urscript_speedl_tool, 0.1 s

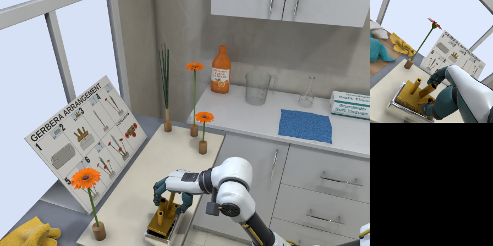R -47 646 544, -35 93 8, -87 -35 33, 44, tips 15 17 124, 24 76 126, 6 76 125, -10 42 56, -22 41 51. Base. Camera 759, 0 57 82, 100 0 0

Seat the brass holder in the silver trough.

speedl(in_tool([-0.014, -0.013, 0.001, 0.00, 0.00, 0.00]), a=5)
rq_move(178)
set_thumb([0.000, 0.000, 0.000])
set_index([0.000, 0.000, 0.000])
set_middle([0.000, 0.000, 0.000])
set_ring([0.000, 0.000, 0.000])
set_little([0.000, 0.000, 0.000])
set_base([0.000, 0.000, 0.00])
